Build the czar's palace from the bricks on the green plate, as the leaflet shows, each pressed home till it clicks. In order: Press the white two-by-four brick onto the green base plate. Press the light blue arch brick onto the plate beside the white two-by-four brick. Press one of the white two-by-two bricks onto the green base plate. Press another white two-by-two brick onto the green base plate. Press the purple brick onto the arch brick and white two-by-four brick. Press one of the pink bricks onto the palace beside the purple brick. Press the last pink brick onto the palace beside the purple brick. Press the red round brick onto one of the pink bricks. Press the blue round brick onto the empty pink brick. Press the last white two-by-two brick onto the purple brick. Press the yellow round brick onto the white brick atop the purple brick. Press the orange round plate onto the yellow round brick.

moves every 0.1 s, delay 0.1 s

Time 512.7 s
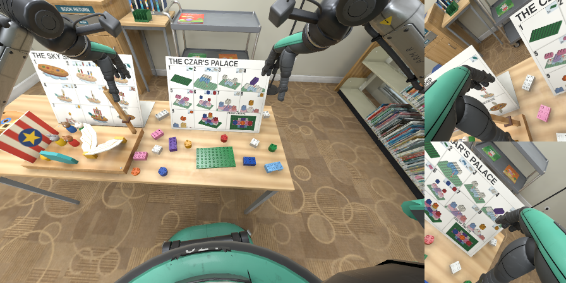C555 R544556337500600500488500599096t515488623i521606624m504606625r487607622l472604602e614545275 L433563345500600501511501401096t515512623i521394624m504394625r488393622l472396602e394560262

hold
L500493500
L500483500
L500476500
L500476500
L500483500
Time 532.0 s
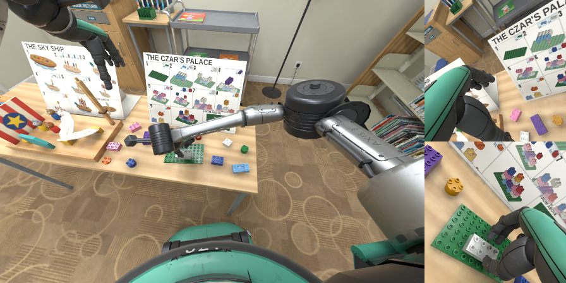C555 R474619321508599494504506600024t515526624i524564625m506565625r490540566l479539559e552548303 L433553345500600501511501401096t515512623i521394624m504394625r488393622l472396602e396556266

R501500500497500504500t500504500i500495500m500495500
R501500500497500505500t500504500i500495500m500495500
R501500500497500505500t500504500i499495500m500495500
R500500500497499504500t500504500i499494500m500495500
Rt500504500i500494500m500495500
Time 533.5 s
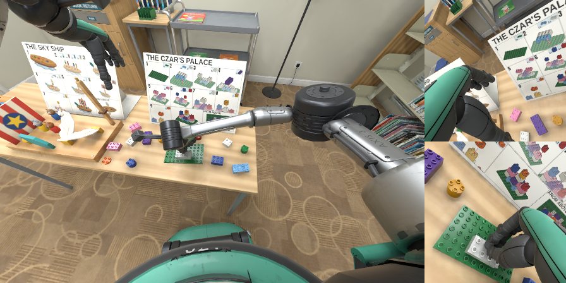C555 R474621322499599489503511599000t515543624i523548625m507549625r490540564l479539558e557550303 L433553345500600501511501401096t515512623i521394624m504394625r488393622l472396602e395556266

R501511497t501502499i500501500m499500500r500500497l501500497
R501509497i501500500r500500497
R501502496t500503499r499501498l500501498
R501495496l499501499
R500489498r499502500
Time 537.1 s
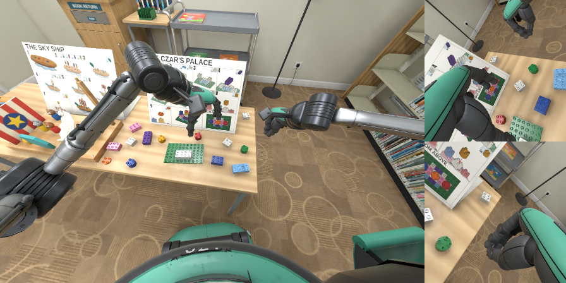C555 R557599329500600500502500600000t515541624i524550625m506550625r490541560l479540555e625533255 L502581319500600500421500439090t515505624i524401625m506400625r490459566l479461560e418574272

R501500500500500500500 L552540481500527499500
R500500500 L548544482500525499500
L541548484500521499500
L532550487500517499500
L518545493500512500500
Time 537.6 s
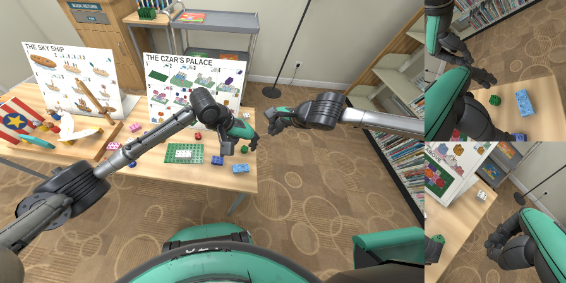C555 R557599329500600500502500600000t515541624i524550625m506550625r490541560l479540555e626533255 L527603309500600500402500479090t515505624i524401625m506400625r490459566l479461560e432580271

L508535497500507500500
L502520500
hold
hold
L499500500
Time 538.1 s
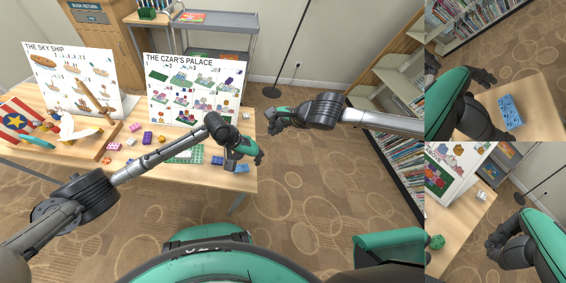C555 R557599329500600500502500600000t515541624i524550625m506550625r490541560l479540555e626533255 L531615308500600500401500488090t515505624i524401625m506400625r490459566l479461560e434582270

L499501500t500495500i500503500m500503500
L499507501500501500500t500493500i500505500m500505500
L500514502t499493500i500505500m500505500
L500520502t499493500i500505500m500505500
L500521501t500493500i500505500m500505500
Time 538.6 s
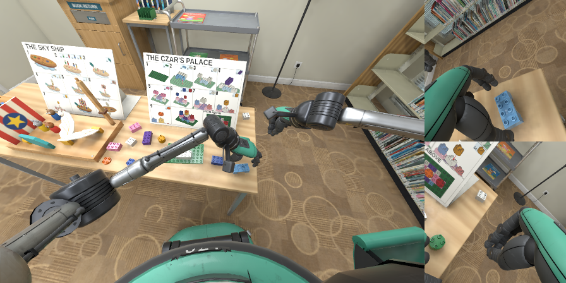C555 R557599329500600500502500600000t515541624i524550625m506550625r490541560l479540555e626533255 L531620308500600500401500489076t515497624i523407625m506406625r490459566l479461560e434584268

L499518500t500494500i500505500m500505500
L500511500t500494500i500505500m500505500
L500505500t500495500i500505500m500505500
Lt500495500i500505500m500505500
Lt500501500i501500500m500505500
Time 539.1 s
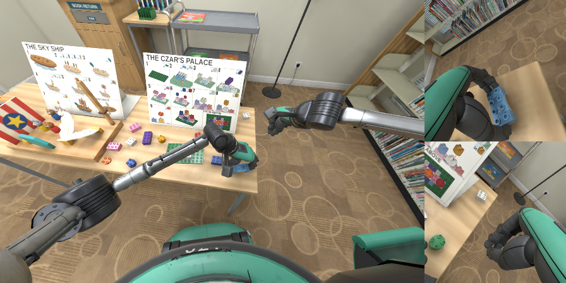C555 R557599329500600500502500600000t515541624i524550625m506550625r490541560l479540555e626533255 L531626308500600500401500489062t515491624i524414625m506415625r490459566l479461560e434585267

Lt500496500i500502500m500502500
Lt501487499i500506500m500504499r500500498l500499498
Lt501478498i499510500m500508499r500500497l501500497
Lt501477497i499511499m500510498r500500497l501500497
L500498500t501477497i499512499m500512498r500500497l501500497
L500487500i499513499r500500497
L497475501500501499500r500500497l500500498
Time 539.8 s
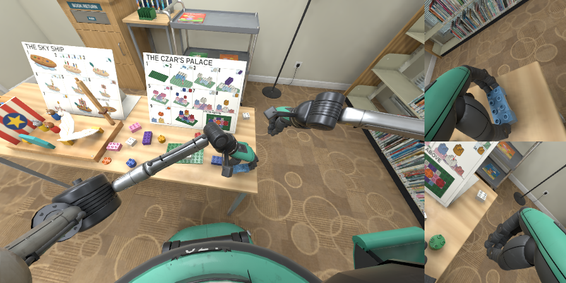C555 R557599329500600500502500600000t515541624i524550625m506550625r490541560l479540555e626533255 L531625308500600500401500489058t515488624i524415625m506415625r490460562l479461556e434585267

L482470507i499512499r500500497l500500498
L465473514500502500500
L451480519500503501500r500499497l500499498
L445487522500504500500
L443493523499505500500
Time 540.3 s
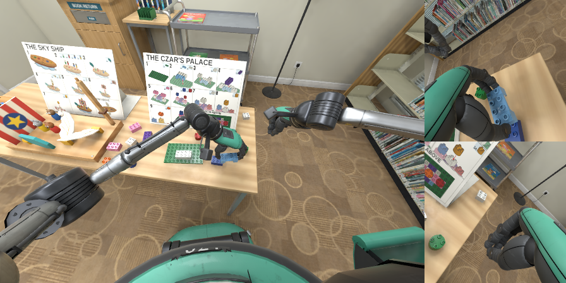C555 R558599329500600500502500600000t515541624i524550625m506550625r490541560l479540555e626533255 L512612316500600501400501493058t515488624i524415625m506415625r490459558l479460553e422579268

L443496523499505500500r500499499l500499499
L443498522500504500500
L444501522500504501500
L446505521500504501500t502477497r499499499l500499499
L452509519
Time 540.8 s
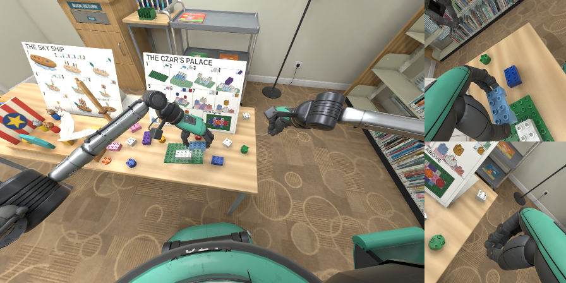C555 R558599329500600500502500600000t515541624i524550625m506550625r490541560l479540555e626533255 L483612327500600501400500501058t515488624i524415625m506415625r490458557l478459551e409574265

L466514513499501500500
L482517507499501500500
L494512502
L499505500
L500500500501500501500
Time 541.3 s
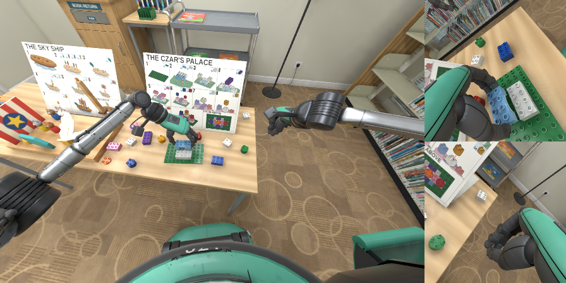C555 R558599329500600500502500600000t515541624i524550625m506550625r490541560l479540555e626533255 L473617331501600500400501503058t515488624i524415625m506415625r490458556l478458551e407574264

hold
hold
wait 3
L501499500
hold
hold
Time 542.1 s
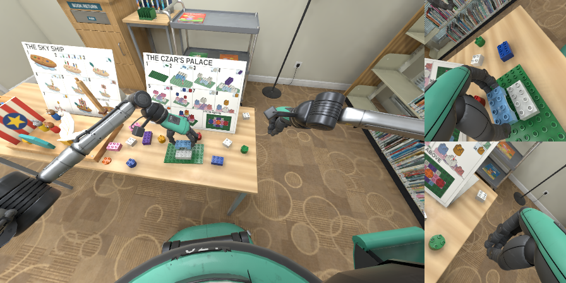C555 R557599329500600500502500600000t515541624i524550625m506550625r490541560l479540555e626533255 L473617331500600500400500503058t515488624i524415625m506415625r490458556l478458551e407574264

hold
L501502500
L501505500500500501500e500498502
L501509500
L500510499
L501510498
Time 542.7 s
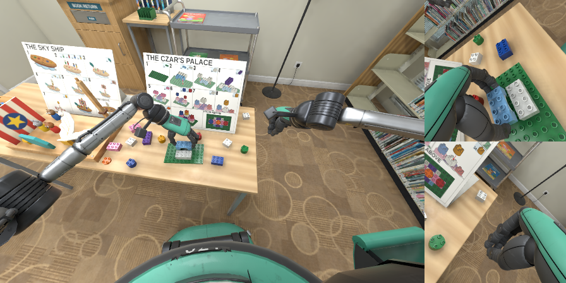C555 R557599329500600500502500600000t515541624i524550625m506550625r490541560l479540555e626533255 L474621331499600500400499503058t515488624i524415625m506415625r490458556l478458551e408574264

L500507498
L500505499
L500503500
L500502500
hold
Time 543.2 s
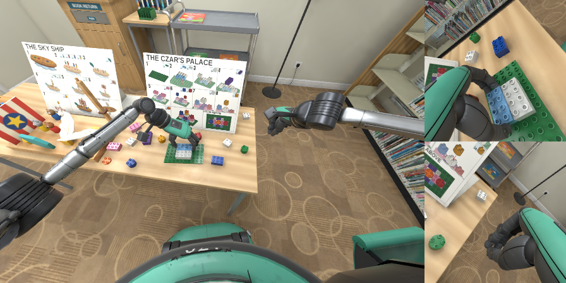C555 R557599329500600500502500600000t515541624i524550625m506550625r490541560l479540555e626533255 L474623331499600500400499503058t515488624i524415625m506415625r490458556l478458551e408575263

hold
L500504500t503465492i499517499m499516497
L500508500t504456487i499522497m499521495
R500500500 L500511499t504455486i498523497
L500512499t504455486i498524497m500523495
L500512499
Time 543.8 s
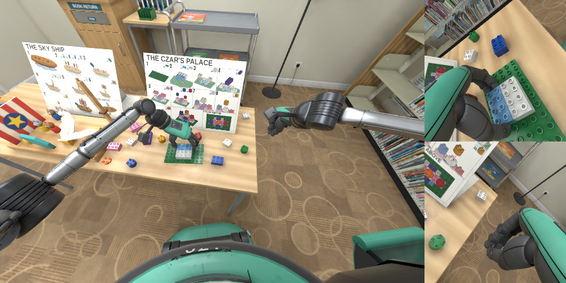C555 R558599329500600500502500600000t515541624i524550625m506550625r490541560l479540555e626533256 L474625331499600501400499503057t515488624i524416625m506415625r490458556l478458551e408576264

L500513500
hold
hold
L499507499
L499502499
L500502499
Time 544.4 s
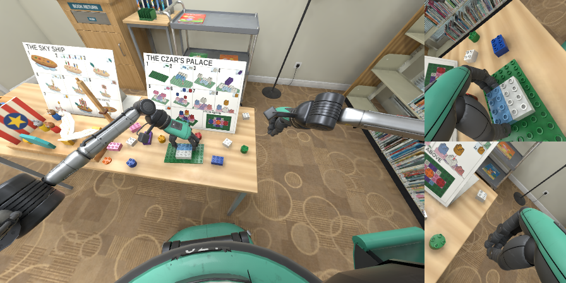C555 R557599329500600500502500600000t515541624i524550625m506550625r490541560l479540555e626533255 L474624331499600501400499503057t515488624i524416625m506416625r490458556l478458551e408575263

L500502499
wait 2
L500501500t503465492i498518498m500517497
L500499500t501488499i499506500m500506499
L500498500t500501500i500499500m500499500
L500495500t500501500i500499500m500499500
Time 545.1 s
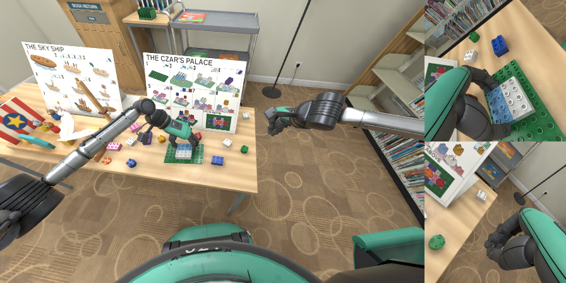C555 R558599329500600500502500600000t515541624i524550625m506550625r490541560l479540555e626533255 L474624331499600500400499503059t515489624i524415625m506415625r490458556l478458551e408575263

L499485500500499500500t500501500i500498500m500498500
L494474501500496500500t500501500i500498500m500498500
L476471504500488500500t500505499i500495500m500495500r500501501l500501501
L458475506500479499500t500511500i500491500m500491500r500503503
L447483507500472499500t500508500i500493500m500493500r500502506l501502505
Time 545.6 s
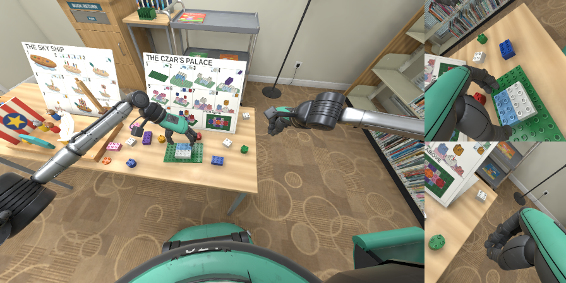C555 R557599329500600500502500600000t515541624i524550625m506550625r490541560l479540555e625533255 L467614332499600500400499491069t515494624i524410626m506410625r490458557l478459551e400572259

L445490507500469500500t500503500i500498500m500498500l501501503
L446495507499467500500i500503500m500502500l501501506
L448497507499467500500m500503500r500500502e475485472
L448499508500467500500r500500502l500501504
L446501508500467501500r500500502
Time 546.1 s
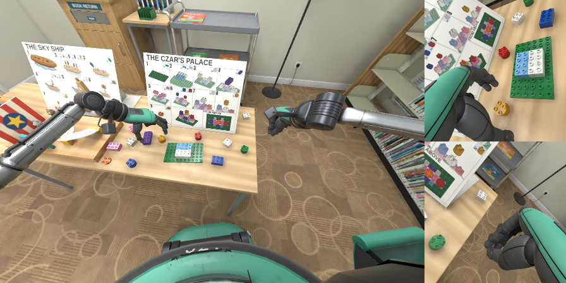C555 R558599329500600500502500600000t515541624i524550625m506550625r490541560l479540555e626533255 L439610336500600499421500438076t515499624i524408626m506407625r490460563l479461558e387565244

L445504507500469501500r500500502
L448507507500473501500r500500502
L461512505500482500500
L476515503500490500500
L489511501
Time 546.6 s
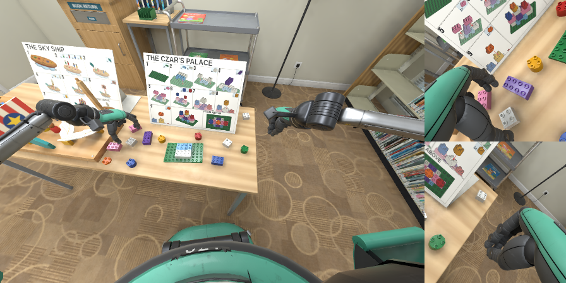C555 R558599329500600500502500600000t515541624i524550625m506550625r490541560l479540555e626533255 L415614339501600499457500410076t515499624i524408626m506408625r490460566l478461560e383562237

L496504501501498501500
hold
hold
Lt500496500i500502500m500503500
L501501500t500490500i500508500m500508500
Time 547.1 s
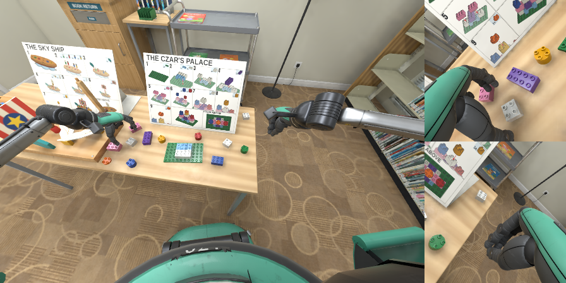C555 R558599329500600500502500600000t515541624i524550625m506550625r490541560l479540555e626533255 L413615340500600500459500409075t515498624i524409626m506409625r490460566l478461560e382562237

L501507499499501500500t500487500i500511500m500512500
L500513499499502500500t500488500i500511500m500512500
L500518499t500495500i500502500m500502500
L500520499t501482498i499508499m500508498r500499498l501499498
L500517499t500499500i500504500m500503500r500499500l501500500
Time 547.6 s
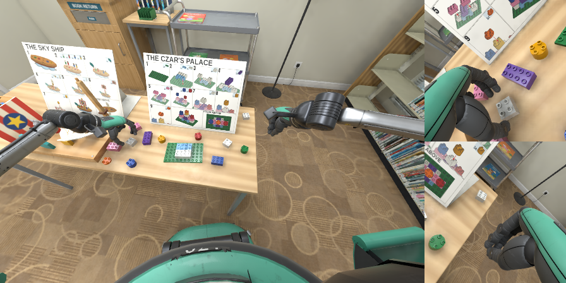C555 R558599329500600500502500600000t515541624i524550625m506550625r490541560l479540555e626533255 L413622339500600499458499409045t515481624i524421625m506421625r490460565l478461559e384565237

L500511500t501491499i500507499m500507499r500500499l501500499
L500505500t499506501i500499500m500499501r500500501l500500501
Li500499500
Lr500500501
hold
